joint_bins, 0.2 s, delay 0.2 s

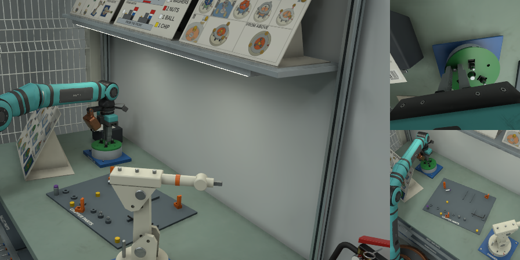R joints 0 22 74 0 83 -166, 883 7 77, 0 0 -100, -23 -97 0, 14. Base. Camera -455 -1405 797, 78 54 -33, 58 -81 4

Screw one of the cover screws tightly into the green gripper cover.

128 128 128 128 128 187 1 128 128 128
